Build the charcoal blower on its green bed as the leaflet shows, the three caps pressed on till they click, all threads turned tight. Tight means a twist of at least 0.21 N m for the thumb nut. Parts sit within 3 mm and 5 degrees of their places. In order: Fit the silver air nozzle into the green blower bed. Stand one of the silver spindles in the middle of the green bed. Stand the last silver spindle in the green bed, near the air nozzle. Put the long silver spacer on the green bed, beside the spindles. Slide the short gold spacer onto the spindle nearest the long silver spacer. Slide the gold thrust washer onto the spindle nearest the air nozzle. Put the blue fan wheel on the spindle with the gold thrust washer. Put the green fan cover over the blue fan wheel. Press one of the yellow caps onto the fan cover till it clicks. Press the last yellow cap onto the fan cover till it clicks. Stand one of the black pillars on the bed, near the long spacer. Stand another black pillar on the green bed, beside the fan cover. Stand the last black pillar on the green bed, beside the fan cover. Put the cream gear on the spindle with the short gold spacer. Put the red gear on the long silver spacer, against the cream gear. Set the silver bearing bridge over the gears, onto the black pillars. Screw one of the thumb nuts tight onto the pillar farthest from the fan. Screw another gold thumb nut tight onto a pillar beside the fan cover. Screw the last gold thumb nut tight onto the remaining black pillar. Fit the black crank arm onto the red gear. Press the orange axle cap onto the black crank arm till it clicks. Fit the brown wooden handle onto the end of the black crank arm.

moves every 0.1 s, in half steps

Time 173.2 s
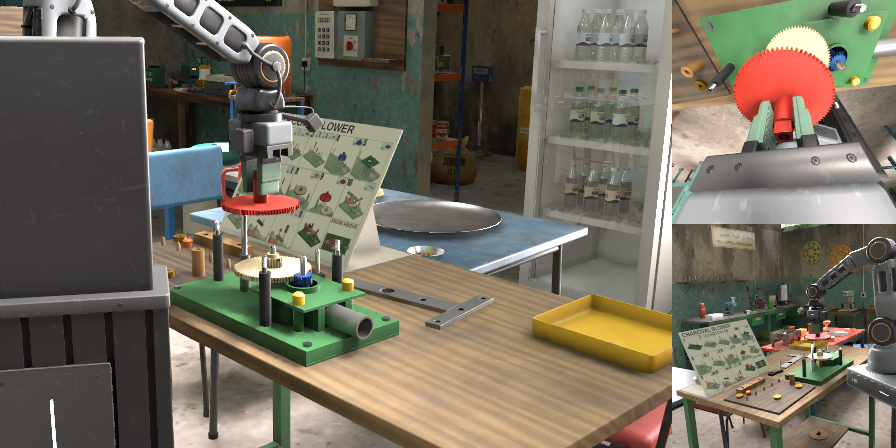C514 R467569577501600500573499432024e412482523

R443494565
R466508542
R486520517
R497516505
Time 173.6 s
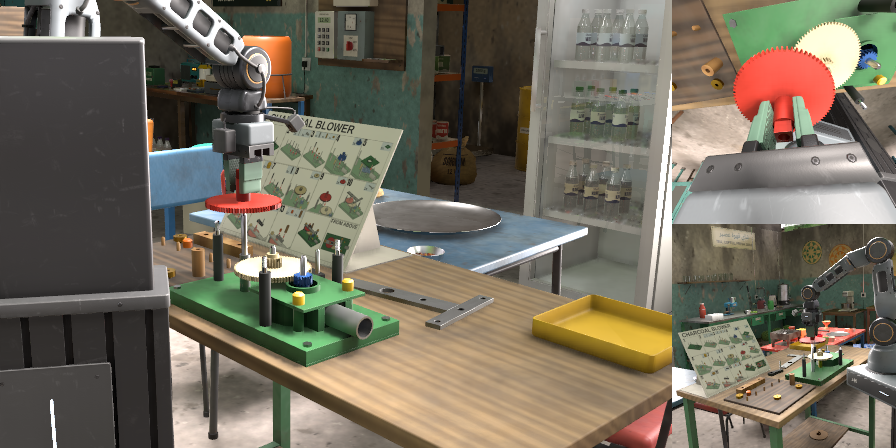C514 R460572584501600501573500432024e412482525

R501506503
hold
R500500500
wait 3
R499504502499498502500
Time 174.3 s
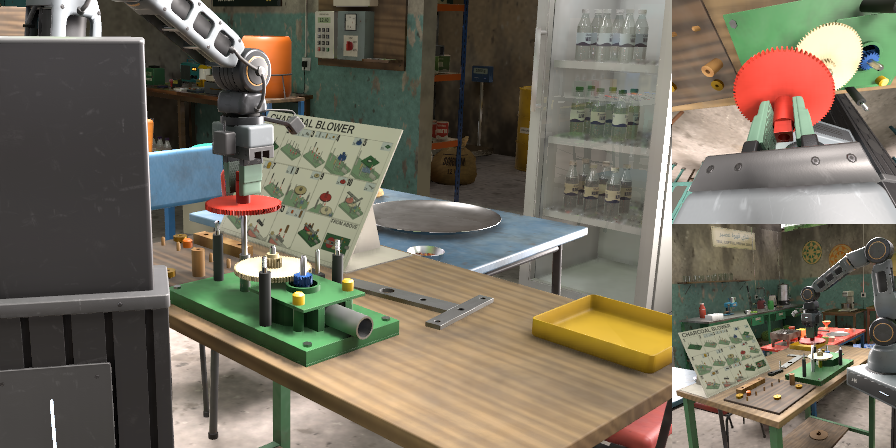C514 R460572584501600501573500432024e413482525

R499508502
R501512503
R500516500
R500518500
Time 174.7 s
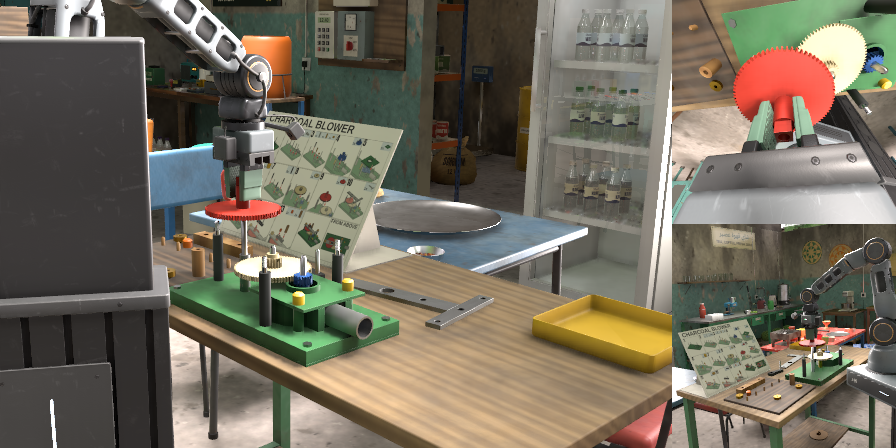C514 R460575584500600500574500432024e414482527

R500524500
R500540500
R500554500
R499556502
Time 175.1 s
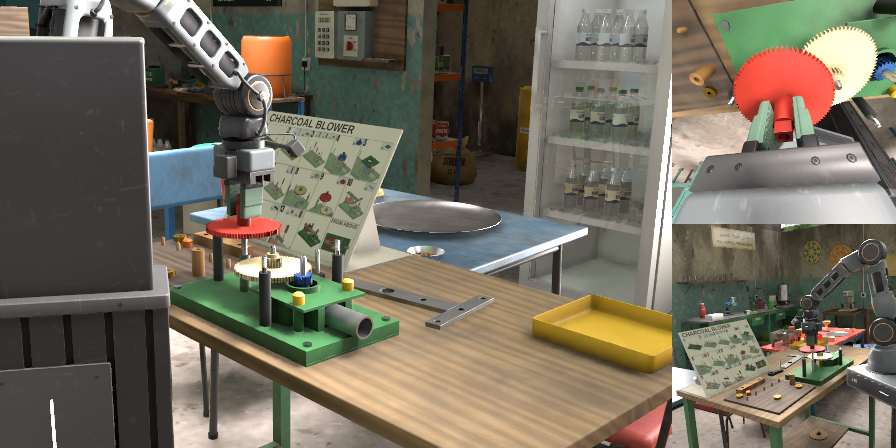C514 R460584584500600500574500432024e417483531

R499552502
R499536502
R500520500
R500508500
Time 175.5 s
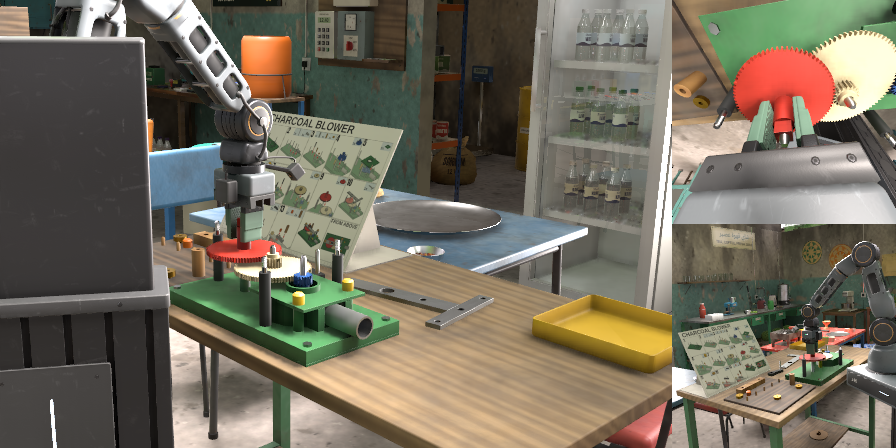C514 R460592584500600500574500432024e421484536

hold
hold
R499500502500500500510
R499500502500500500508
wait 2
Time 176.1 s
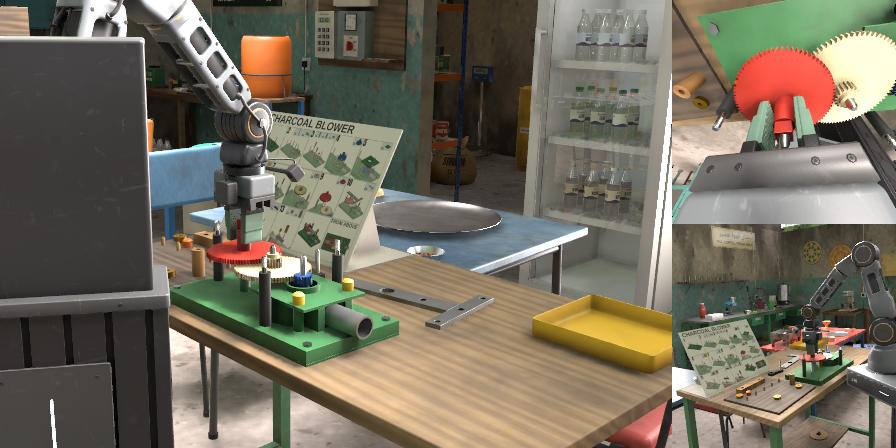C514 R460593584500600500574500432030e421484536

R500500500
hold
hold
hold
R500482500
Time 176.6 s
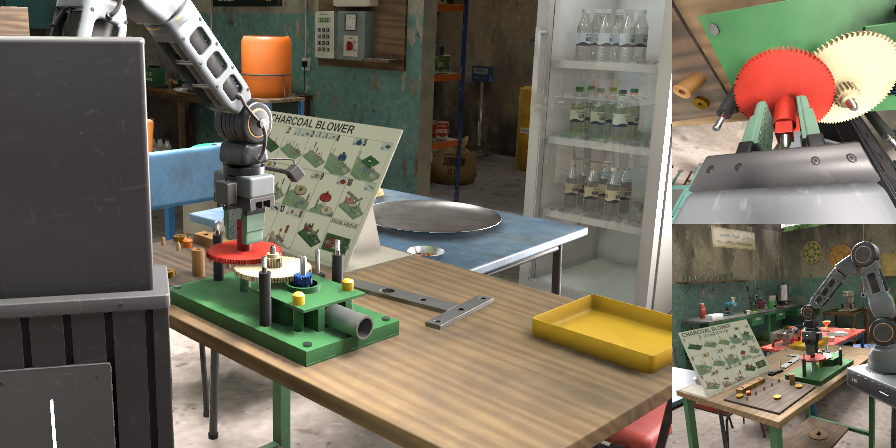C514 R460592584500600500574500432032e421484536

R500462500
R500444500
R507436500500502500528
R542450502500516500500
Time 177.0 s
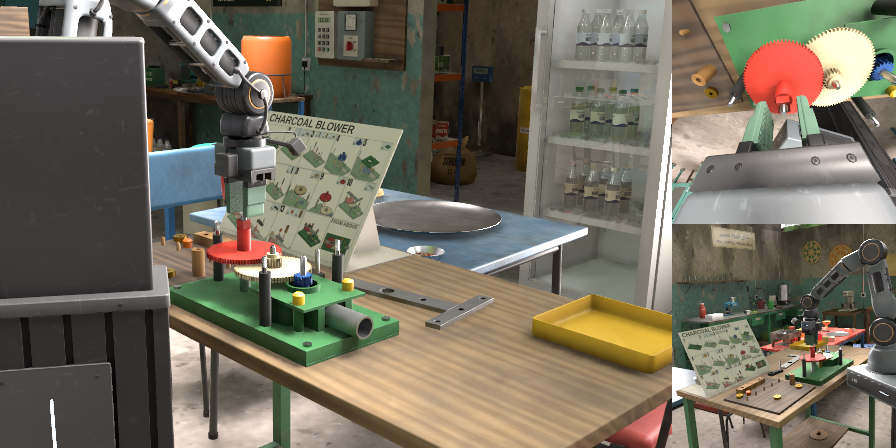C514 R462580584500600501572500431032e417483530

R579476505500534500500
R596506508500546500500
R598522509500554500500
R599530507498560499500
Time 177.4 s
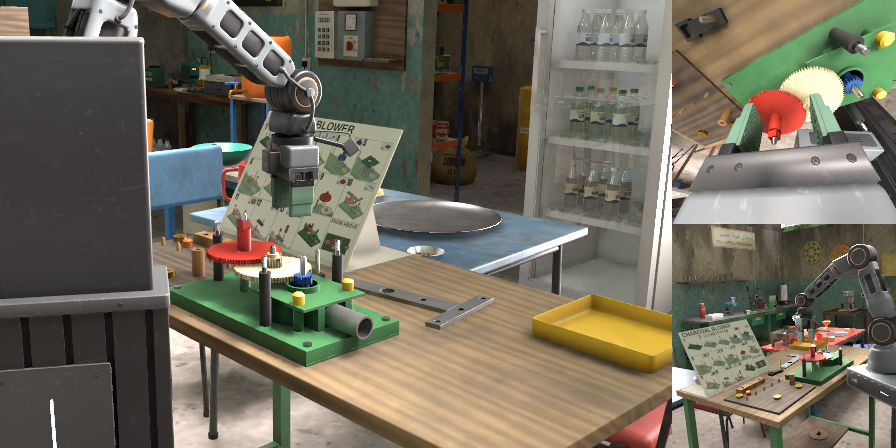C514 R483581586500600501542501409060e427486537

R599534507498564499500
R599534507498566499500
R599534507499566497500
R598536509501566498500
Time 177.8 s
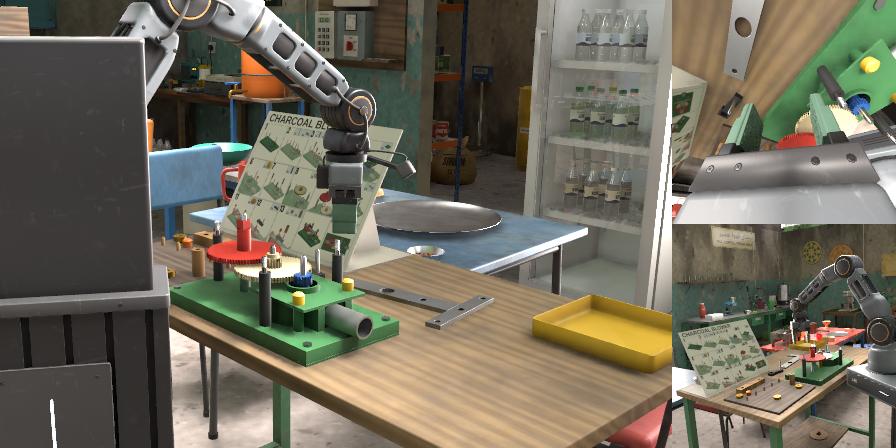C514 R505589588500600500493500400060e443494545

R598536509501564498500
R598538506498560499500
R595540507498556499500
R589544508501548498500
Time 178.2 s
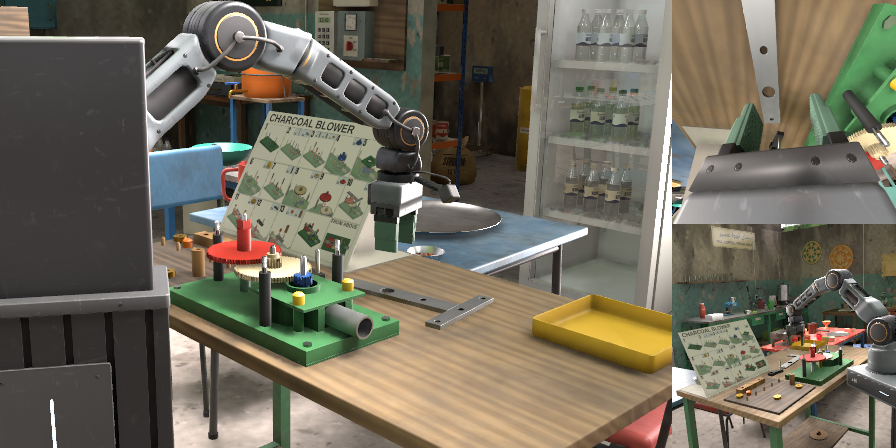C514 R526597589499600500451499413060e459508550

R579546505501538498500
R550542505501522498500
R519532504
R503518502
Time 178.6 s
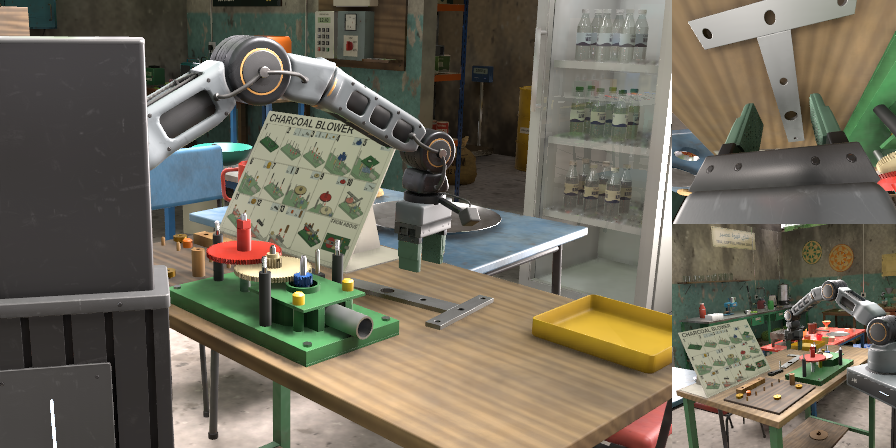C514 R535605590500600500439500421060e467520552

R502508501
hold
hold
hold
R497520501
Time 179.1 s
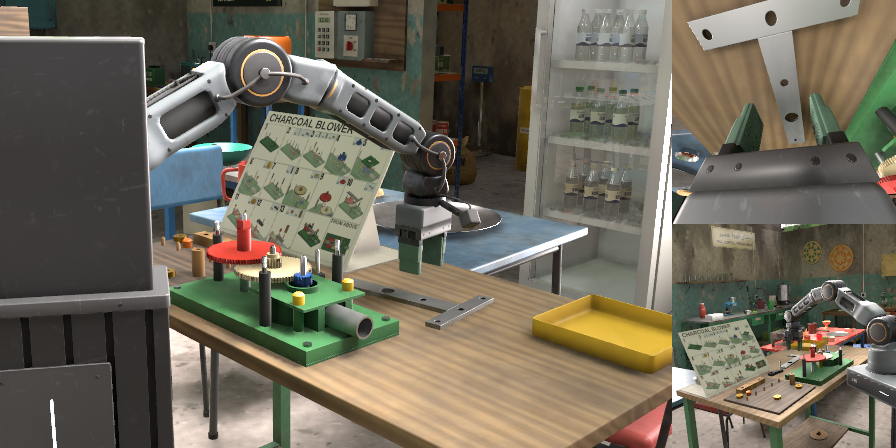C514 R535605590500600500439500421060e467520553

R497544501
R497560501
R500560500
R500546500
